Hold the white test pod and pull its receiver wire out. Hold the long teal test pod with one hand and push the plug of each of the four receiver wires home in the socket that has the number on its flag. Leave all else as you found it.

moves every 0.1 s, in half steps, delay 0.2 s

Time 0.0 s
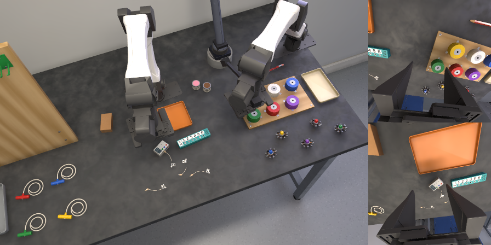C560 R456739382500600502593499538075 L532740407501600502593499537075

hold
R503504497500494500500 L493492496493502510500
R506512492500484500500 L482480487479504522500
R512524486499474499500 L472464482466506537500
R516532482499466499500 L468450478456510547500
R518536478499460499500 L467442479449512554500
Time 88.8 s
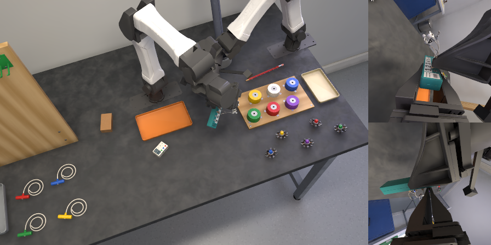C560 R518725396556580520529458586003 L512727391482533407445419481029

R436518555527502532500 L557462482486474502500
R452512542519502523500 L546476487492480500500
R468508533515500516500 L534490493496486498500
R478504521510500510500 L524502497499490496500
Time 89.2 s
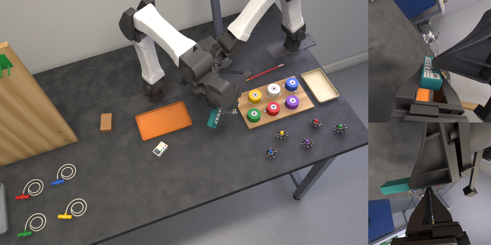C560 R519725396557580521528457586003 L511728392482533408444419482029

R481502521508500509500 L524504497499492496500
R481502521 L523502495499490496500
R477504522 L524492491
R472506526512502513500 L529488490496486498500
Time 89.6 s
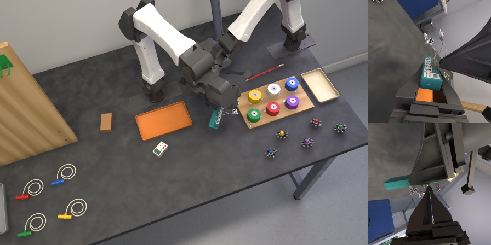C560 R519724397557579521528457586003 L512730392482536408442421480029

R462510536518500519500 L534478484491482503500
R452516545522500526500 L543464479487478504500
R439520557529500533500 L555446473483472508500
R423524567534502542500 L566432468477464511500
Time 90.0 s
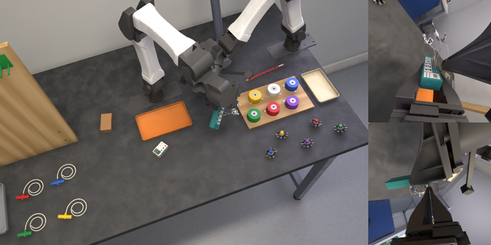C560 R518724397557580521529457586003 L513730392483537408441422479029

R408526581539500551500 L579420464474458513500
R397528589545502557500 L589410460470454515500
R394528591 L590408462470454515500
R395528593545500557500
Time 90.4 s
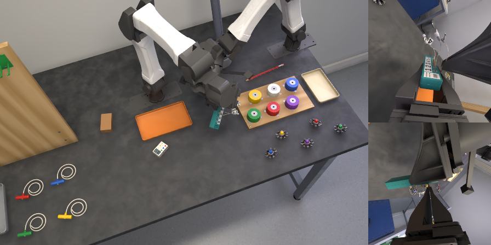C560 R518724397556580521529457586003 L513730392484537408441422479029

hold
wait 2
R411528575538500547500 L572418466473462515500
R430526560530500538500 L555428471477470513500
R449522545522500529500 L536440477481478512500
